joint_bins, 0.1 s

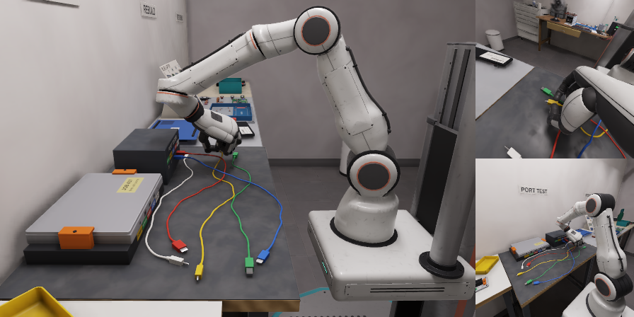R joints 18 20 98 -70 113 135, 447 -305 33, 2 -41 -91, -100 -9 2, 0, tips 25 53 154, 26 81 156, 9 64 88, -14 61 79, -32 60 72. Torso joints 314. Base. Camera 411 783 417, -2 -94 -35, -100 2 0

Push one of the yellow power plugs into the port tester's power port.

122 119 140 124 115 124 0 128 129 128 128 126 128 128 128 128 128 128 128 128 128 128 128 128 128 128
